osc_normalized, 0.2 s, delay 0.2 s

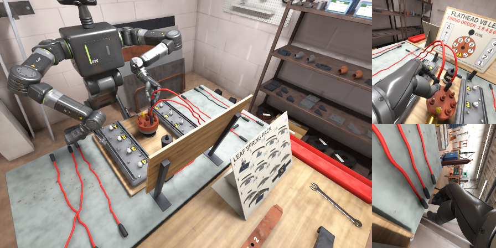R 391 -329 49, -64 -2 -77, 3 -100 0, 17, tips 15 25 124, 15 70 126, 6 44 75, -10 40 67, -21 39 60. L 535 57 214, 57 -52 -64, -70 -71 -5, 2, tips 16 -34 123, 16 -59 124, 7 -45 63, -10 -43 56, -22 -42 51. Base. Camera 1202 -326 764, -53 50 -68, 66 75 5

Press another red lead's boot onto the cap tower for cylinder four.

[-0.004, -0.022, -0.070, 0.000, 0.000, 0.014, 0.72, 0.000, -0.012, 0.009, -0.006, 0.027, 0.006, 0.000, 0.000, 0.000, 0.000, 0.000, 0.000, 0.000, 0.000, 0.000, 0.127, -0.039, -0.051, 0.027, -0.033, -0.002, 1.00, 0.000, 0.000, 0.000, 0.000, 0.000, 0.000, 0.000, 0.000, 0.000, 0.000, 0.000, 0.000, 0.000, 0.000, 0.000, 0.000, 0.000, 0.000]
